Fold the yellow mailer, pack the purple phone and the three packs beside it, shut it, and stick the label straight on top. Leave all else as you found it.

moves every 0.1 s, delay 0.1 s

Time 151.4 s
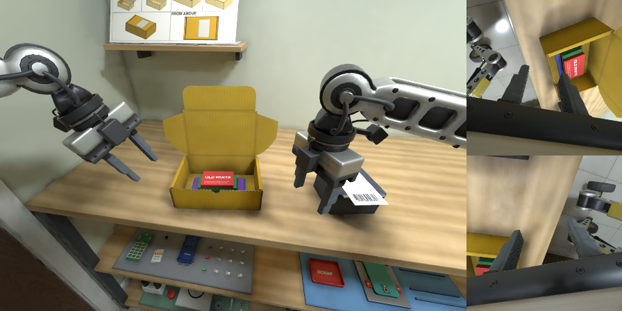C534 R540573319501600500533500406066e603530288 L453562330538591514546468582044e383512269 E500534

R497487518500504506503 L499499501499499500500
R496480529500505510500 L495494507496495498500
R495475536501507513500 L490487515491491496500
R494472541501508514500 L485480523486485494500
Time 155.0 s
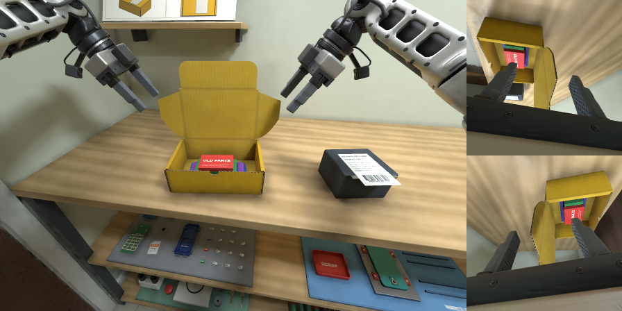C534 R533538367447584512496511401077e584521299 L447538370553584507504489599077e416509296 E500534

R496508499502499500509 L504507498502499500509
R491516499503499500506 L508515497504498500506
R488520501 L511519498
R488519503501500500486 L512519501501500500487
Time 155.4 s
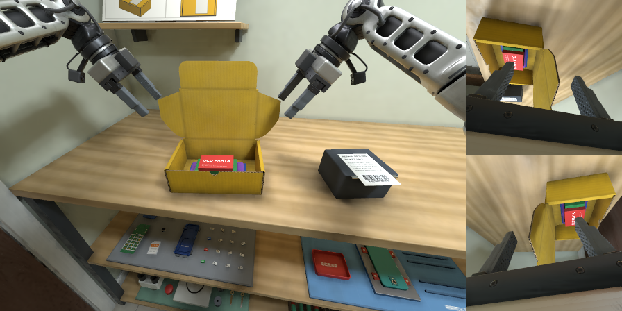C534 R532542367447584513497514401084e585524298 L448542370553584510503486599083e411509294 E500534

R490517503 L511517502
R492513502500500500460 L508512501500500499460
R495507500500500500460 L504507501500500499460
R498502500500500500460 L501503500500500500460
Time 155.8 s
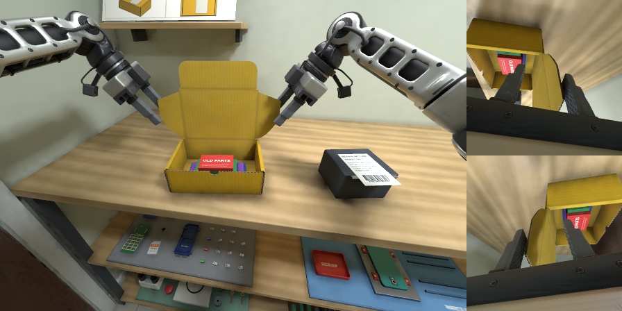C534 R527549368447584514497514401040e585527299 L453549370553584511503485599040e409511294 E500534

hold
hold
hold
R500500500500501500500 L501500500500499500500
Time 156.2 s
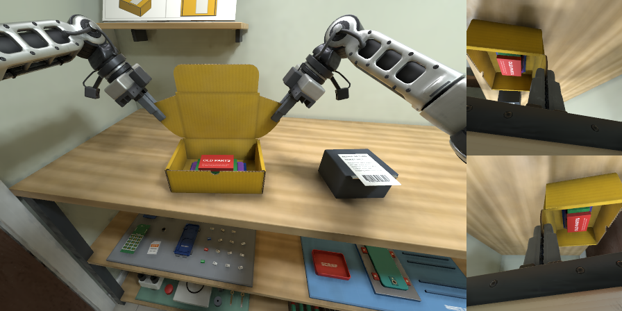C534 R527549368447584514497514401002e585527299 L453549370553584511503485599002e409512294 E500534

R500500498501506501500 L501500498500493499500
R500501495501513502500 L500501495500487498500
R498501492501519503500 L501501492500482497500
R498502491500522503500 L502501491500478497500e477489477
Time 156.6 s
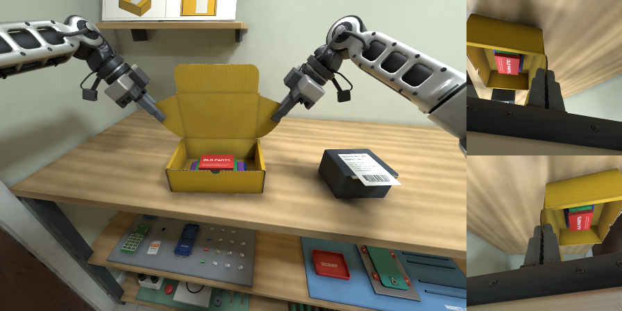C534 R527549367448583519487514402002e588528297 L453550369553583516492486599002e405511291 E500534

R497501491501523504500 L502501490500476497500e480486476
R496501490501524504500 L503501490501475496500e483486477
R495502490502525504500 L504502490501475496500
R494502490502525505500 L505502490501475496500
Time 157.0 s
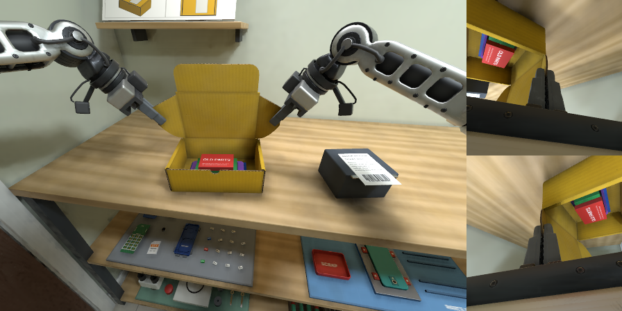C534 R526550363453580537454514412002e597529292 L454550365549580535459486590002e395506281 E500534

R493502490502525505500 L506502490502474496500e493489485
R492503490503525505500 L506502490502474495500e495493489
R492504490504525505500 L507503490503475495500e499493493
R492504490504525505500 L508504490504475495500e501495497
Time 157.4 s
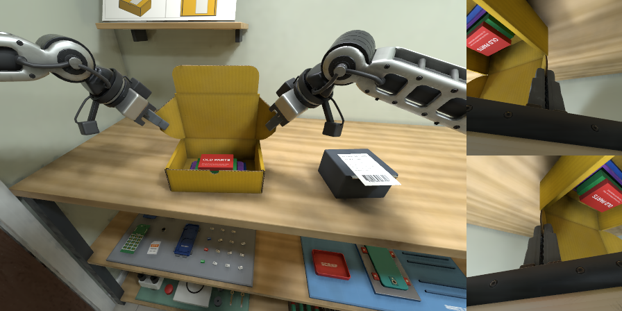C534 R523551359464576554427513433002e600528290 L456551361539576552431487571002e392501274 E500534

R492504491505525506500 L509504490504475494500e502500502
R491505492506525506500 L509504491505476493500e503505508
R491505493507523507500 L508505492506476493500e506504511
R491505493508522507500 L508505493507477493500e512500514
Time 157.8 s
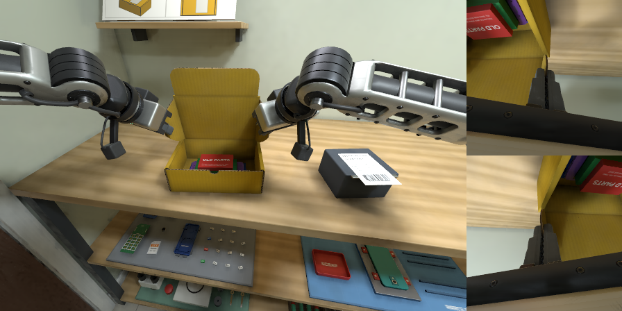C534 R519552355484568571405509470002e595527293 L460552356520568570407491536002e393501274 E500534

R492506494508520507500 L508505495507480492500e514500515
R492506495509518507500 L507505496508483492500e515501515
R494506496509514506500 L505506496509486494500
R496507497509509505500 L504506496509490495500
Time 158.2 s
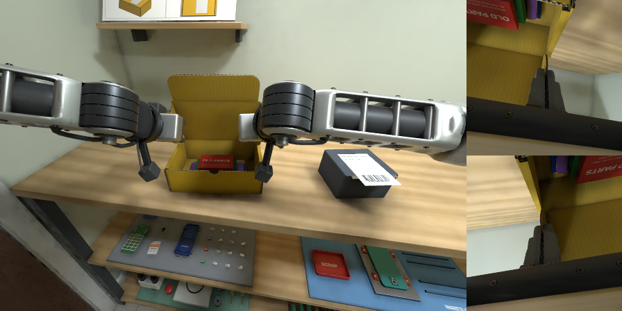C534 R515554352501558582400501500002e586529298 L464555353504558581400499506002e398501281 E500534

R498507497510504503500 L502506497509495497500
R499507496510502501500 L500506497509498499500
R500507496509501500500e498503501 L500506497509500499500
R500507497509500500500e501498500 L500506497508500499500
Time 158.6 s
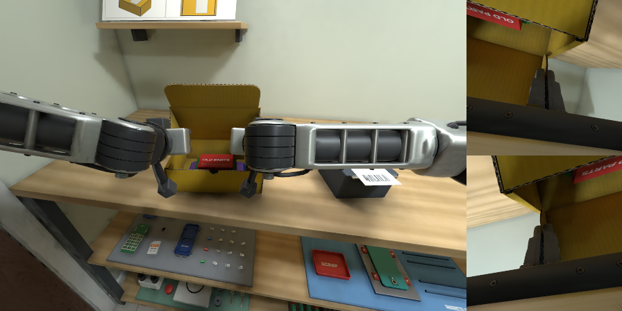C534 R514557351506545589400496509002e583533300 L465557352499545589400504497002e401505285 E500534

R500506498507500500500e501496500 L500505498507500500500
R500505498505500500500e499498500 L500504499505500500500e502505504
R500503499e501498500
R500502500501500501500 Le501499502
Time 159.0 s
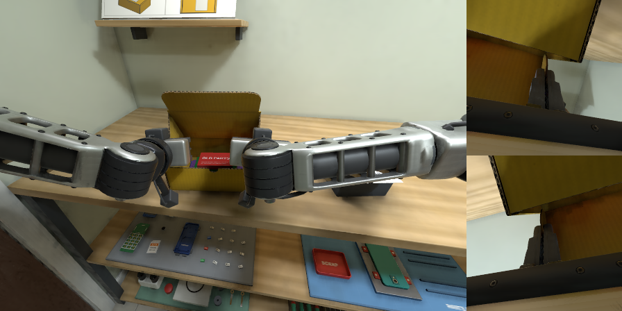C534 R514558350506535594400496508002e582531300 L465559351499535594400505498002e401508287 E500534

hold
L500500500
R500502500500499500520
hold
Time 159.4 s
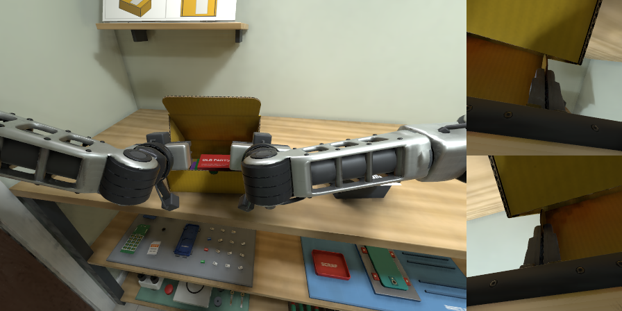C534 R514559350506534594400495508002e582531300 L465560351499534594400504498002e402509288 E500534

R501500499500499499500e503494499
R500495490500499499500e499484499
R499491479500499499500e496475499
R501485473497497497500e499462494
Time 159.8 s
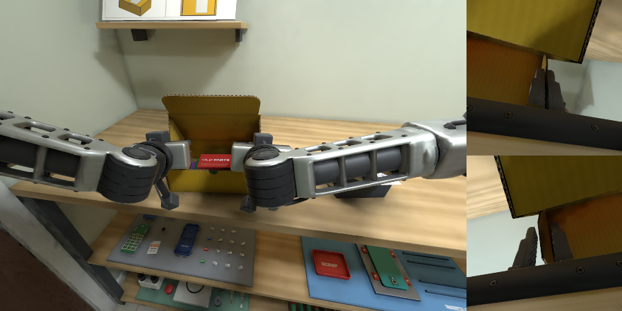C534 R514559349506534594400497507022e582528300 L464559351499535594400505498002e401508287 E500534

R507481472494495493504e507462489
R514476479489492486500e520467482
R519473487484488481505e530469474
R521472491482486480500
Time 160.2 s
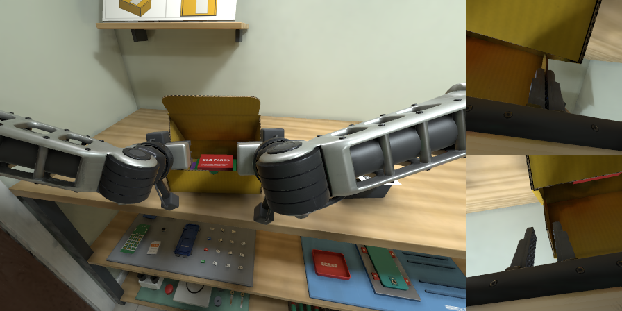C534 R517551337503542591400508499026e586513296 L465560351499535594400505498002e401508287 E500534

R520472493482485480505
R514473497482484480500
R508475501483482481507
R502477506483480483500
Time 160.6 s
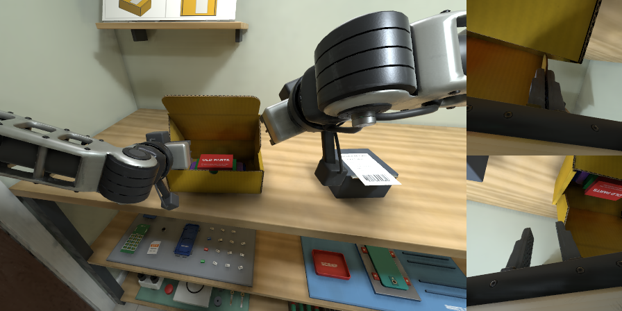C534 R525539334500564577410533472034e597503284 L464559351499535594400505498002e401508287 E500534

R497479511484479484508
R493480514484478485500
R492480514484478485507
R491480514484477485500
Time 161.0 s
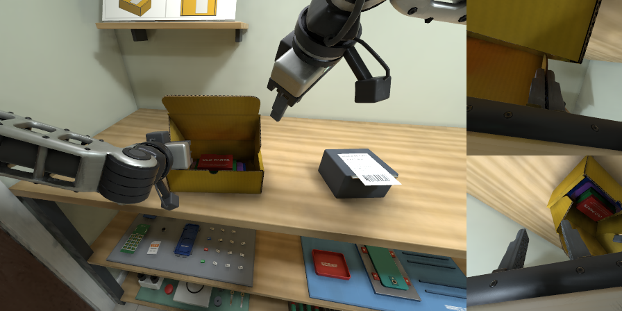C534 R524529338497581558433541438049e593499284 L465559351499535594400505498002e401508287 E500534

R488481515485477486505
R479485516486478487500
R469489517486479489500
R459496516488482492500
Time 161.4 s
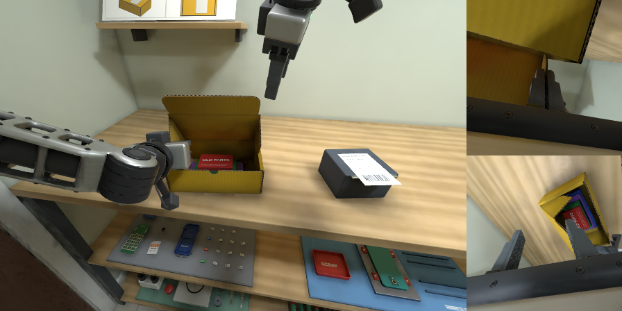C534 R518522345499593536466534412061e577495290 L464559351499535594400504497002e401508287 E500534

R455501515491486495503
R459503513493489497500
R468502510495492498500
R478502508497494499500
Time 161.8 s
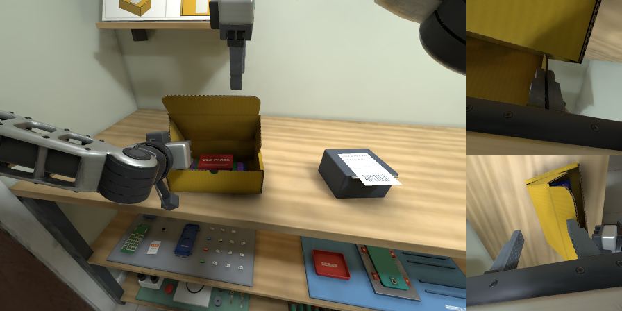C534 R500521351501598520490520403064e549496295 L465559351499535594400504498002e402508287 E500534

R486501506498496499500
R493500503
hold
hold
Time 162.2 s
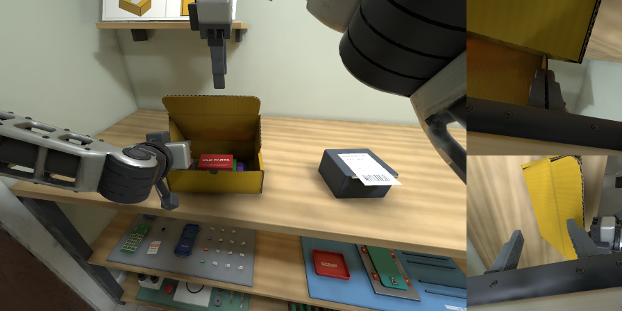C534 R494521353501599516497516401064e533498293 L465559351499535594400504498002e401508287 E500534

hold
R500509496
R499518491
R500522490500500501500
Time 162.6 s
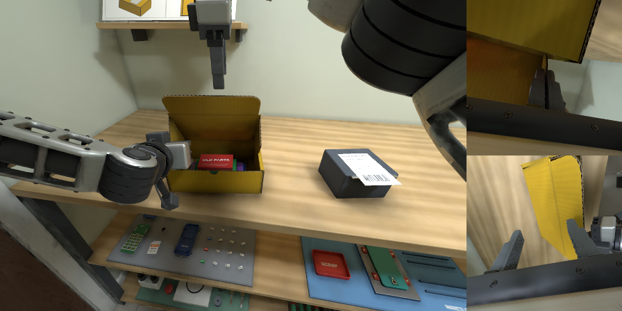C534 R493523352501599517497517401064e536498294 L465559351499535594400504498002e402508287 E500534

R500522491
R500523493
R500523496
R500524498
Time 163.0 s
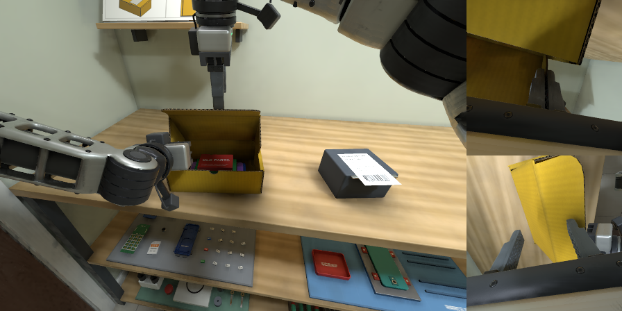C534 R493531348500599517497517401064e547500297 L465560351499534594400504498002e401509288 E500534

R500524500
R500523503
R501522506 L500500500
R503519509
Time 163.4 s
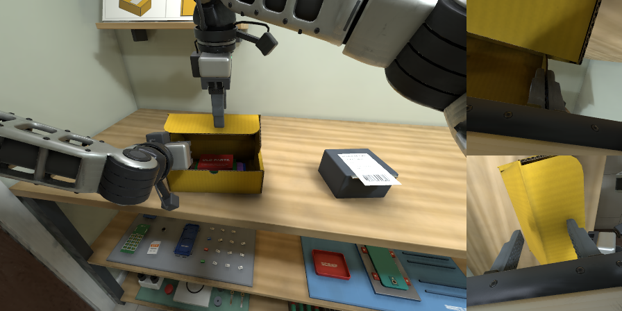C534 R493540347500599517497517401064e551504299 L465560351499534594400505498002e401509288 E500534

R506517511
R509512512
R511508510500500499488
R515505501495500500500
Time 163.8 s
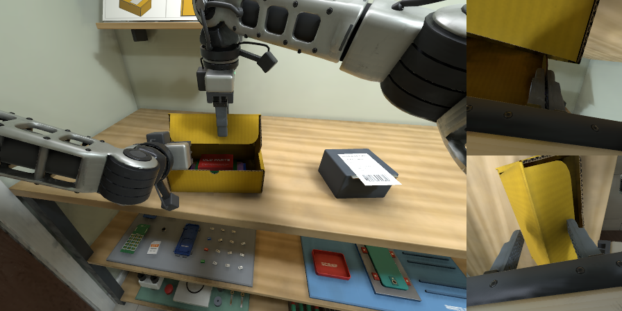C534 R495546350500599516497516401064e552507301 L465560351499535594400504498002e402508288 E500534

R516503494490500500500
R513501493489500500506
R506502495490500500500
hold
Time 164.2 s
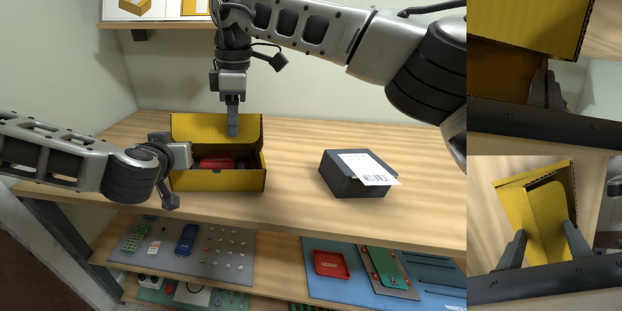C534 R500547349500600505497505400059e554509301 L465559351499535594400503498002e402508288 E500534

L499500500500499498500
R500503500499500499500
hold
hold
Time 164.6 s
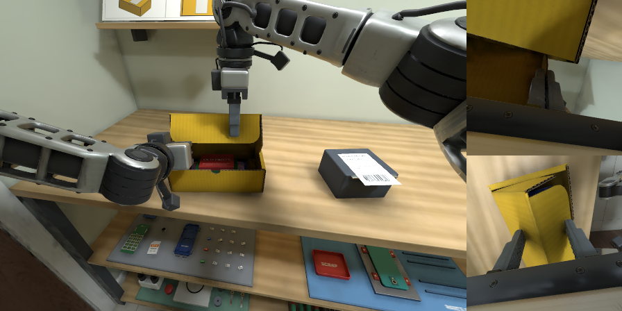C534 R500547348499600501498501400059e553509301 L465560351499534594400504497002e402508288 E500534

hold
L498500500500501499520
L498499498500501500500
L499496489
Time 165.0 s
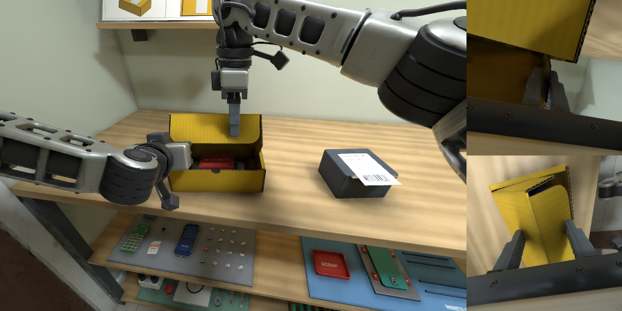C534 R501547348500600500498500400059e553509301 L464559351499534594400504498022e402508288 E500534

L499493479499501499508e493493491
R500502500 L491490474496501499500
L480491476491501499518
L466494486485502498500
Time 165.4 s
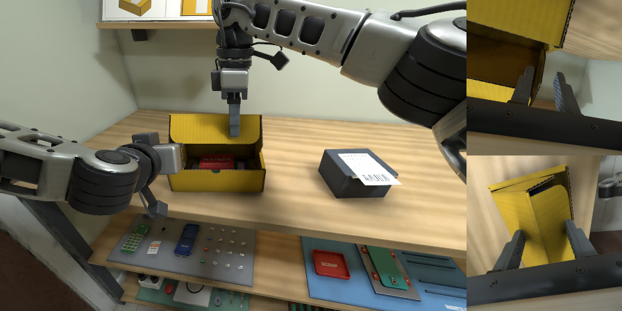C534 R501547348500600500498500400059e553509301 L462556342501538592400504499045e398506283 E500534

L456498498480503497519e452517446
L456502511476504497500e466521459
L464504523475504496514e485513482
L480507535476504496500
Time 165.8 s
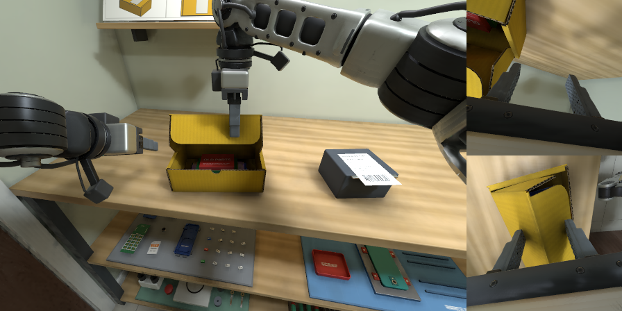C534 R501547348500600500498500400059e553509301 L444556343507564576400508502080e381511264 E500534

L492511543477504497514
L498512546478503498500
L499511544480502498513
L501510539482503498500
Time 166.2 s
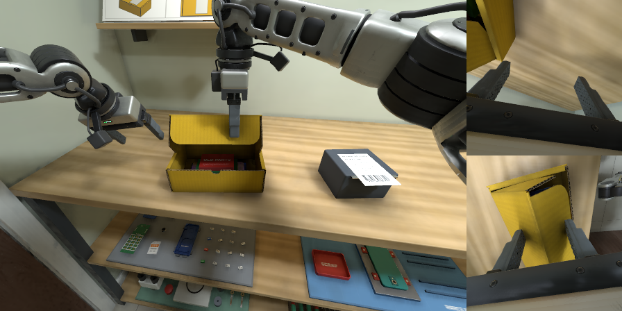C534 R501547348500600500498500400059e553509301 L440560361513585551401514503108e388509274 E500534

L503510535484503498500
R500502500 L508511531485502498500
R500504499502501500500 L524515523487502498500
R500506498503501500504 L539519514490502497500
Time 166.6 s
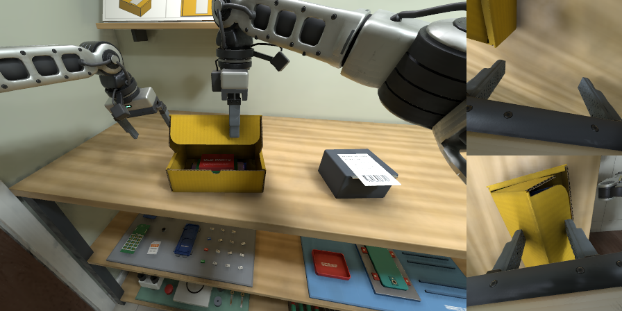C534 R501547348500600501497501400059e553509301 L443564376518594528402518503108e405512291 E500534

R500507498504500500500 L546521508493501497500
R500507498505500500496 L548518505495500498500
R500507497506500500500 L550512502497500499500
R500507497505500500500 L549506499
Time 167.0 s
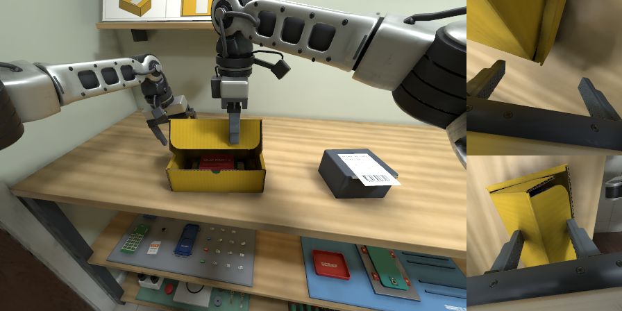C534 R501550347500600508497508400060e557510301 L464572379522596517403522502108e423519301 E500534

R500507497504500500500 L541502498499500500500
R500507498504500500500 L532501498
R500506499503500500500 L522500499
R500505500502500499500 L514500500
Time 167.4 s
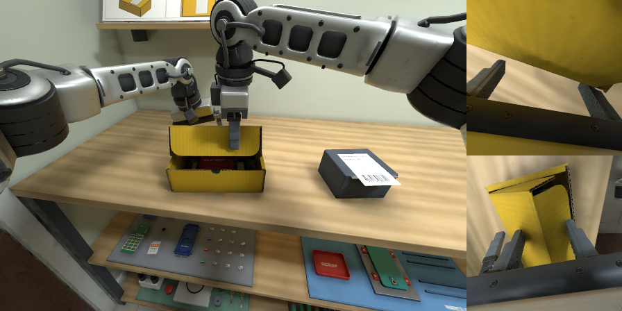C534 R501552346500599515497515401060e561510301 L480573378522596516403522502108e435520304 E500534

R500504501501500499504 L506500500
hold
R500502501500500500496
hold
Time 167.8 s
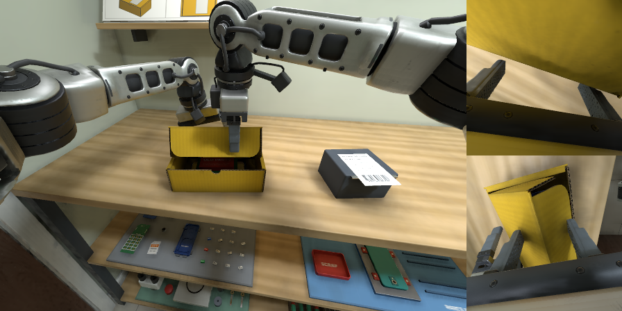C534 R501553345501599516497516401064e562510301 L483573378522596516403522502108e437520305 E500534

hold
hold
R500502502501500500500 L500500497
R500503503502499500500 L500500494501499500500
R500506503505499500500 L499500493e489492497
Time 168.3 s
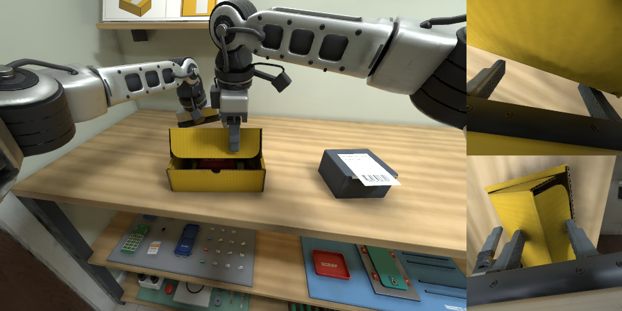C534 R501553345500599517497517401061e562510301 L483573377522596516403522502108e437520304 E500534

R500508502507500500500e507497498 L499501494e492493497
R500508501507500500500
R500508501507500500503
R500508501508500500497
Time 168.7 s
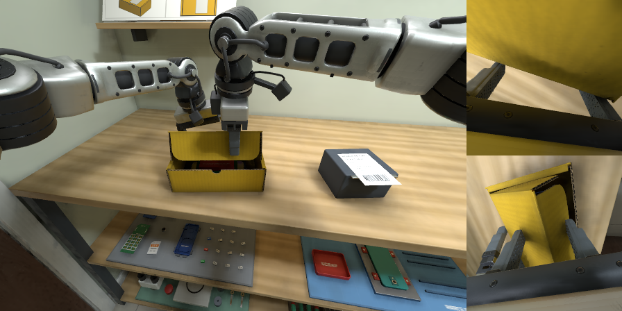C534 R501555346500597525498525403061e565509300 L482573375522596518403522502108e433517303 E500534

R500507500508500500495
R500507499508500500500
R500507499507500500500
R500507499506500500500
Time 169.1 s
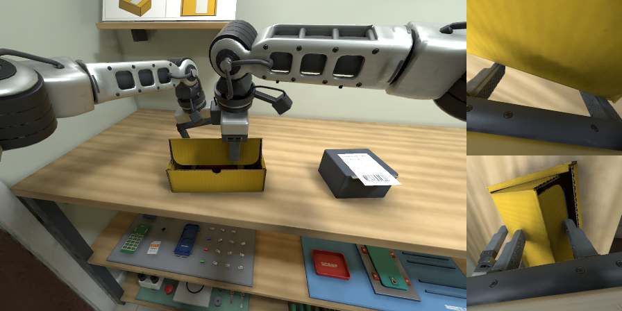C534 R501558345500593536499536407059e568509300 L482573375522596517402522502108e433517304 E500534

R500507499505500500500
R500507499503500500504
R500506499502500499500
R500504500502500500496
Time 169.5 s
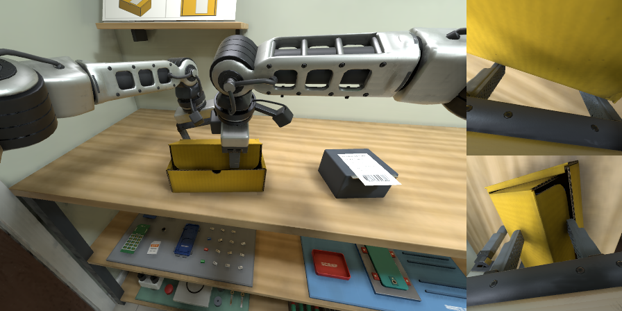C534 R501561344500590543499543410064e569509300 L482573375522596517402522502108e433517304 E500534

R500503500
hold
L500500500
hold
hold
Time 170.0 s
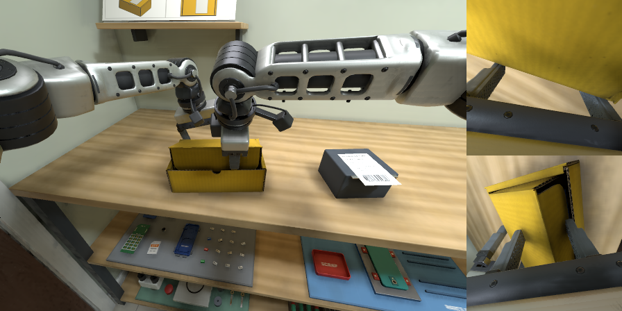C534 R501561344500589545499545411061e570509300 L482573375522596517403522502108e433517303 E500534

R500501498492501499507
R500501495485501499517
R500500493483500500500
R499500492483500501507
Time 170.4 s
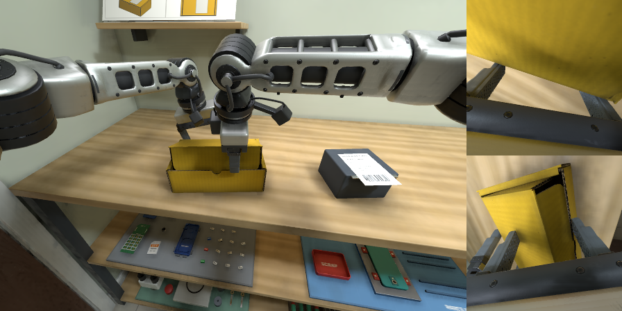C534 R501561343501595533498533405078e568510300 L482573375522596517403522502108e433517303 E500534

R499503492485500500500
R500505493487500500500
R500508493489499500500
R500509495491500500500
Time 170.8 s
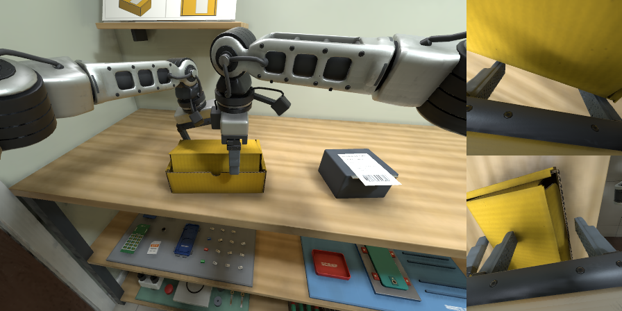C534 R501562340500599513498513401086e566512301 L482573375522596517403522501108e433517303 E500534

R500509497495500500500
R500509498
R500508499
R500507499
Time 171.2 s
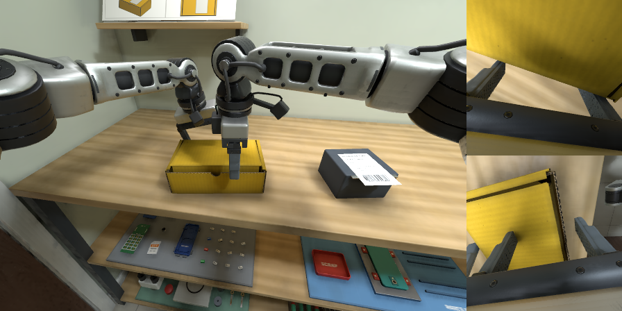C534 R500565339500600508499508400085e565514302 L482573375522596517403522501108e433517303 E500534

R500507499
R500506500
R500504500
hold
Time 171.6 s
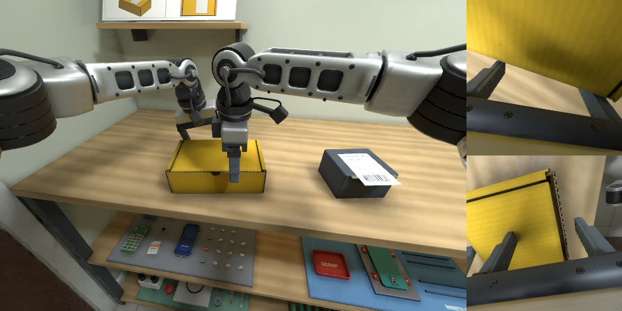C534 R500567339500600508498508400085e565515303 L482573375522596517403522501108e433517303 E500534

hold
R501491499 L499490503
R504480498501500500494 L496478506
R515471496506499502500 L488466505500501500500
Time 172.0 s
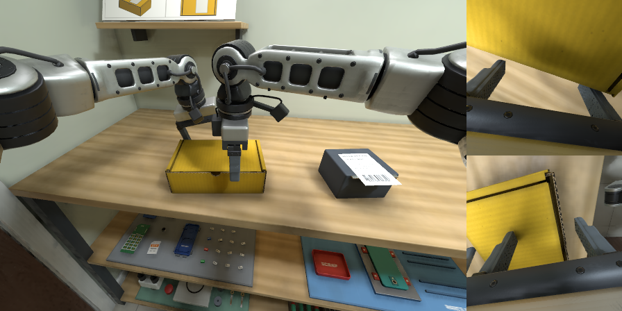C534 R501565338500600507499507400085e565515302 L482570375522596517403522501108e434517303 E500534

R528471492510497504488 L479462501500503501484
R539478488515496506500 L469468490499511504500
R544487485517495506492 L462479478498519507470
R546491484518495506500 L459488471497524509500
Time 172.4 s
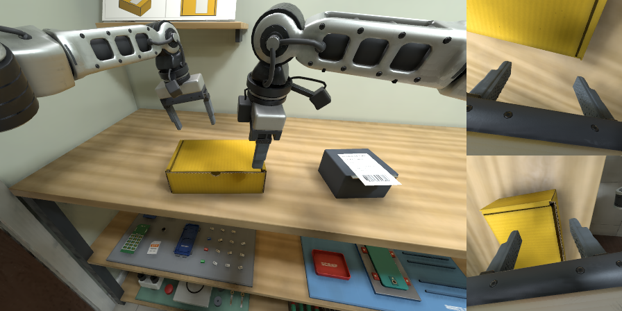C534 R514554335493597525502525403063e581510296 L471556373520597514403519512077e431511301 E500534

R547492484518495506492e564509458 L460494469497527509481
R547493484518495507500e561515451 L461496468497528510500
R547494484518494507493e557523443 L461496469497527510487
R548496484518495506500e550529436 L466497472497524509500
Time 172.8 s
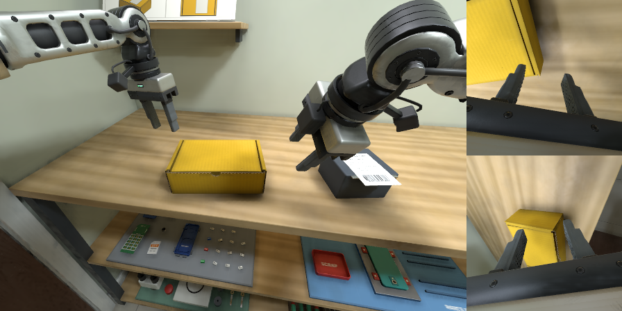C534 R534551328481585550505551414048e608514279 L454553360510599504413506549041e417507295 E500534

R548500484517495506492e544533425 L472498477498520507494
R546504484517495506500 L480498484498514505500
R545507484517495506492 L486499490498509504500
R546509485517495506500 L493500495
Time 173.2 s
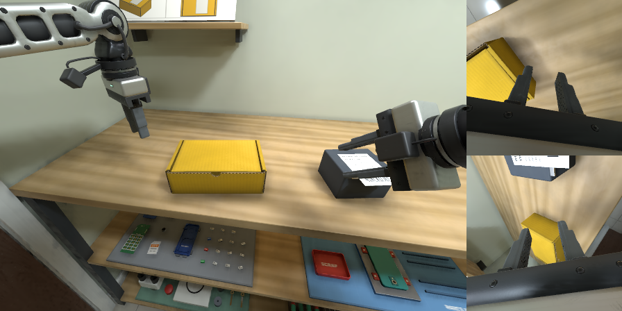C534 R554551320469566568506573432032e627528247 L443552352501600500429501570035e407505290 E500534

R546508484517496506496 L498500498500501500500
R539506484515497506500e483524424 L500500500
R531505487512497504500 L500500501500500500500
R522504492509498503500
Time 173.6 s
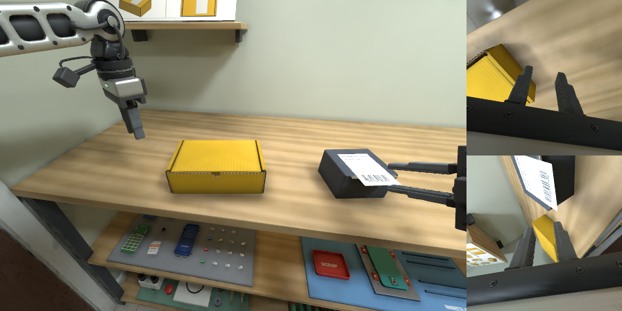C534 R571554314460546579502587451028e626541209 L442552351500600500430500572035e406505289 E500534

R515503495506498502500
R508501498
R503500500501500500503
R500500500
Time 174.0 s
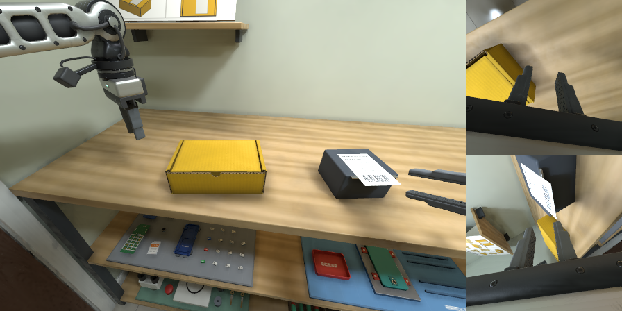C534 R577555312457539582501591458029e621545198 L442552351500600500430500572035e406505289 E500534

R500500499500500500495
hold
hold
hold
R500507505504500500500
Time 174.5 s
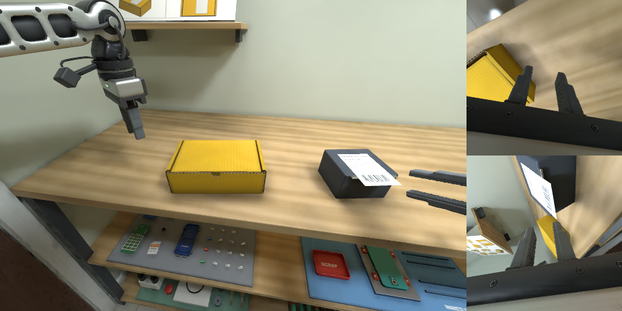C534 R577555311457538582501591458026e621545198 L442552351500600500430500572035e406505289 E500534

R500515511509500500500
R500519515511500500500
R499519518511500500497
R499514520508501500500
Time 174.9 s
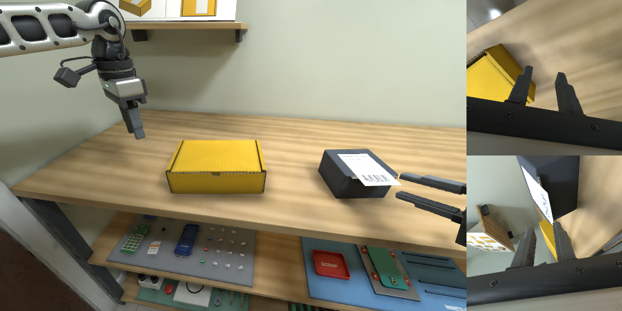C534 R577560316457529585501595468026e621546199 L442552351500600500430500572035e406505289 E500534

R500509521
R500505517501500500500e508495520
R500503512e505499514
R500501506e502500507
